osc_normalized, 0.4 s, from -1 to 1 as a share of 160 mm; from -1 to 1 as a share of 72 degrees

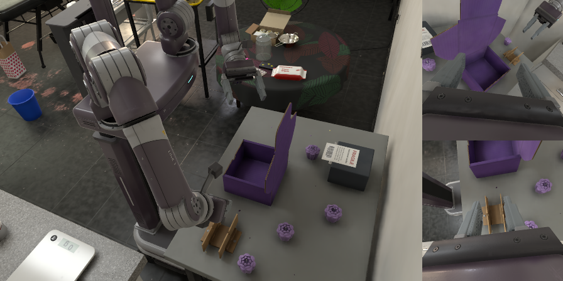R 408 -307 177, 1 64 -77, 100 -1 1, 40. L 363 36 245, 53 -75 -39, -77 -62 15, 94. Base. Camera 646 -718 868, -35 62 -70, 91 40 -10

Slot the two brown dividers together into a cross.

[0.001, -0.007, -0.002, 0.000, 0.000, 0.000, 0.14, 0.001, -0.007, 0.000, 0.000, 0.000, 0.000, -1.00, 0.231, -0.391, -0.028]
